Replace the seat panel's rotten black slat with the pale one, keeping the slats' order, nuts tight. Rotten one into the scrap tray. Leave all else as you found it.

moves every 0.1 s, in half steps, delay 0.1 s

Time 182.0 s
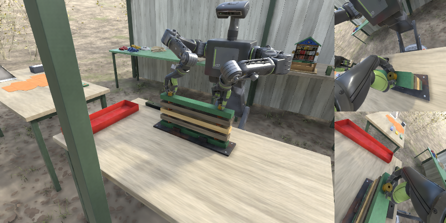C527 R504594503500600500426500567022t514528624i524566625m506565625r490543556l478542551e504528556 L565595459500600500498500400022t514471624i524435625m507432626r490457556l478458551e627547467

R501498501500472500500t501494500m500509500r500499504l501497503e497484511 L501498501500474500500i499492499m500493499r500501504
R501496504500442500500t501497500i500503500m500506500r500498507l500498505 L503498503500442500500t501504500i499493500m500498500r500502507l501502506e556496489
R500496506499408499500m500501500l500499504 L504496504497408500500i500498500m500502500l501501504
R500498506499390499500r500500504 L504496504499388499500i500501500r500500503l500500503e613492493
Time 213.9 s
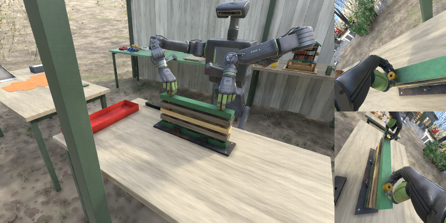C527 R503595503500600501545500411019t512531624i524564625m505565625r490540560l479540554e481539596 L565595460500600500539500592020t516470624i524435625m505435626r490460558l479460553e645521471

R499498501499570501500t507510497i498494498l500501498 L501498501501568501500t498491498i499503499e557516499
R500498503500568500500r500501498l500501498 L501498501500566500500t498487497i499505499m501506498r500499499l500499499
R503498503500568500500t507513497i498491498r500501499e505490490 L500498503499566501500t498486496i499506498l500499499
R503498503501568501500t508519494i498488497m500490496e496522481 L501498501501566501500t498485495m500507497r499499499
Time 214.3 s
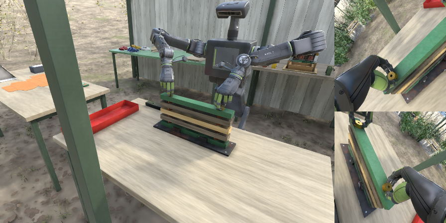C527 R503595503501600500496500400020t512530624i524565625m506564625r490541557l478542552e483529599 L565595460500600500579499561020t517470625i524436625m506435625r490459557l478459552e658525470

R501498501500570500500t509524492i498486496m500488495r499501499e498524472 L501498499500568500500r499499499
R499498501500570500500t506522493i498487496r499501499 L501498499500568500500t496485495i499505499m500508497r499498499e517546489
R499498501501570501500t506520493i498490496m499488495 L501498499500568500500t495481493i499507498m500510496e510564485
R499498501501570501500t506517495i497491497m499489496r500501499 L501498499500568500500t495479493i498509498m500511496r500499500
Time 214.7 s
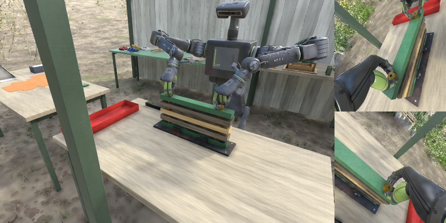C527 R504595503501600499448500414019t513530624i525563625m507565626r490542556l478542551e483532594 L565595460500600500599500515019t519469624i524436625m506435625r490457556l478458551e663531469

R499498501501574501500t508515495i497492497m500491496 L500498500500572500500t494479493
R503498500500582500500t508514496i498492498m500495498 L500498500500582500500t493480493
R504498499500588500500t508513496i499493498m500498499 L500498500501588499500t491482494i499508498m500509497
R506498497501598499500t510513497i499492498m500500501e543494414 L500498500501598499500t489485495i500506498m500508497e417524490
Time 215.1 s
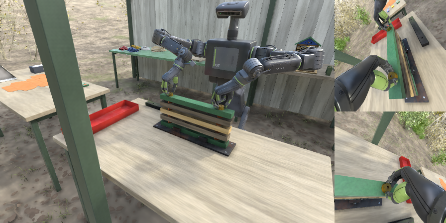C527 R503595504500600499410500457016t511530624i523564625m506559623r490543556l478542551e488529581 L565595459500600500591500460018t522469624i523435625m506435625r490457556l478458551e660542466

R507498493500610500500t511512497i499493498m501500500 L500498500501612499500t488487495i500505498m500507497
R507498490501614501500t512509498i499494498e563488412 L499498496500618500500t489490497i500503499m501506498
R506498489501610499500t508507499i499495499m500499500e568478423 L495498494500614500500t489493497i500500501m500505498
R503498494500588500500t504508499e549492447 L496498501503590497500t492490496i499505499m500509496
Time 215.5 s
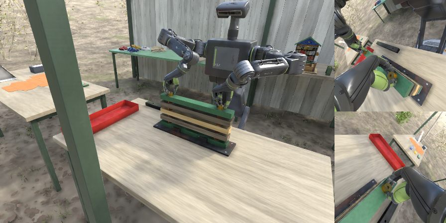C527 R504595504500600500406500535018t510530624i524565625m507561624r490543556l478542551e498528563 L565595459499600499534499406020t518468624i524434625m506433626r490457556l478458551e641546465

R501498499500556500500t504509498i499495499 L500498506502556496500t495489496i499508498
R504498502501528499500t500504499i500499500m500498499 L505498506499528499500t502496499i499504499m500503499
Rt500501499i500502500m500500499 L507498505499510499500t506501501i500500499m500498501
Rt500498499i500505500m500502499 Lt508504501i500498500m500494501
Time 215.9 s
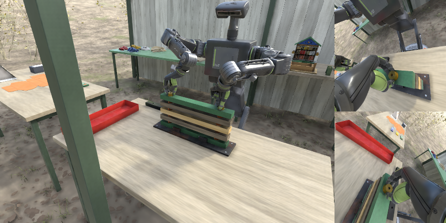C527 R503595503499600500425499567020t510528624i524563625m506563625r490543556l478542551e504527556 L564595459499600500498500400019t510468623i524433626m506435625r490457556l478458551e627547467

R504498502499500499500t500496500i500506500m501504500 Lt507505501i500496500m500492501
Rt502493500i500508500m500508500r500499504l501498502 Lt502509500i500493500m500492500r500502503l501502502
Rt504495501i500505500m500509500l500499503 Lt499507500i499497500m500497499r500501503l500501503
Rm500506500r500498507l501498506 Lr500502506l501502506
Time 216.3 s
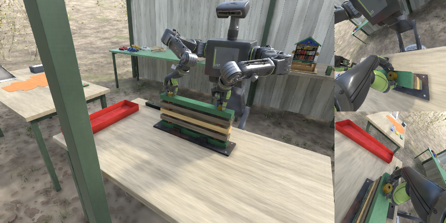C527 R504595503499600499425500567032t511523624i524571625m507569625r490542558l479541552e504527556 L565596459500600500498500400034t517476624i524427626m506426626r490458557l478459552e627547467

Rt503499501m500502501l500500504 Lr500500504l500500504
Rt502500500m500499501r500500504l500500502 Lt499501500m501501500r500501503l500500502
R501500504r500500502l500500502 Lr500500502l500500502
Rr500500502 L498496504r500500502
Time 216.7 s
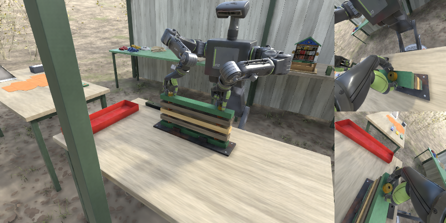C527 R504595503500600499425500567036t514521625i524572625m507573626r490541564l478540557e504527556 L565596459501600500498500400036t516478624i524428626m506427625r490459562l478460557e626547467

Lr500500502
Rr500500502l500500501 L500498503r500500502l501500501
hold
R500498503500496500500 L503498503500496500500r500501501
R500498503500484500500l501499501 L503498503500484500500r500501501l500501501
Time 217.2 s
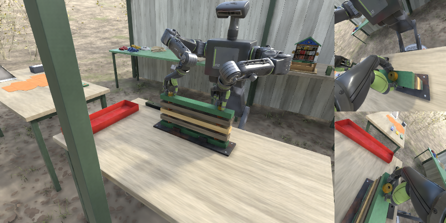C527 R504595503500600499425500567036t515521624i524572625m507572626r490541566l478540559e504527556 L565595459501600500498500400036t515479624i524428626m507428625r490459565l479460559e626547467

R500496503500462500500e497480514 L503498503500462500500e534498493
R501496501499430499500 L503498503500430500500
R500496503499406499500e471474551 L504496502499404501500e595494485
R500498503500396500500 L504496504500394500500
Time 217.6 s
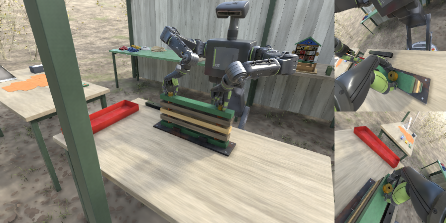C527 R503595503500600500409500541036t515521624i524572625m507572626r490541566l479539560e502524560 L565596459501600500528500404036t515479624i524428626m507428625r490460566l478461560e635546465

R497498503500394500500e456490573 L503498506500392500500
R497498503499394499500 L500498503499394501500
R497498503499402499500e456508582 L498498504500400503500e567458514
R496498504499414499500 L498498504500412503500
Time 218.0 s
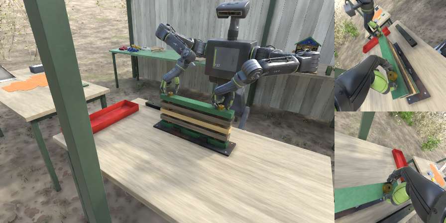C527 R504595503500600500407500463036t515521624i524572625m507572626r490541566l479539560e493521576 L565596459501600500588499453036t515479624i524428626m507428625r490460566l478461560e657543465

R497498503499426499500 L500496503500424500500
R499500501500430500500e477518554 L500498503501430501500e508454512
R499498501500432500500 L500498503501432501500
R499498501499434499500 L501498504500432500500e491482503
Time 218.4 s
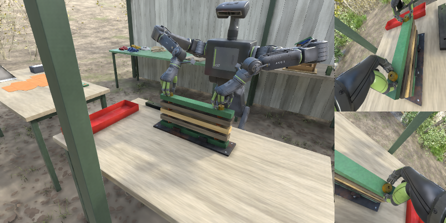C527 R504595503500600500445500416036t515521624i524572625m507572626r490541566l479539560e486525591 L565596459500600500599500512036t515479624i524428626m507428625r490460566l478461560e664533469

R498498504499436499500 L500498503500434500500e489514494
R500498503500448500500 L500498500500446500500e486522491
R500498500500462500500t500505500i500495500m500494500 L500498500500462500500t500495500i500506500m500505500
R501498501500480500500 L500496500500480500500
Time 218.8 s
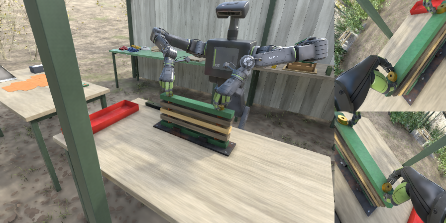C527 R503595504500600500488500401036t515521624i524572625m507572626r490541566l479539560e483528598 L565596460500600501584500555036t515479624i524428626m507428625r490460566l478461560e662532468

Ri500495500m500494500 Li500506500m500505500
Rt500504500i500495500m500495500 Lt500496500i500505500m500505500
R503498503500502500500t500504500 L503498503500502500500t499496500
R501498501500514500500t500504500i500500499 L503498503500514500500
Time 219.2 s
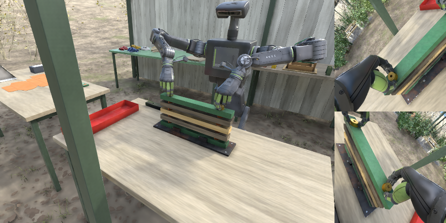C527 R503595503500600500496500400025t515526624i524567626m507565626r490541566l479539560e483529599 L565595459500600501578500562025t516474624i524435626m507434625r490460566l478461560e660532468

R501498501500528500500t501508498i499495499m499495498r500500499l500500499 L501498501500528500500t501488497i499507498m499506498r500500499l501500499
R503498503500546500500t502519494i498489497m499490495r500500497l500500497e503500483 L503498500500546500500t502478492i498513495m499511495r500500497l501500497
R501498501501562501500t503520493i498488497m499489495l501500497e500516473 L503498500500562500500t502476491i498513495m499512494
R501498501501570501500r500500497 L503498500499570501500t499477492i498514496m500513495r500500497l501500497
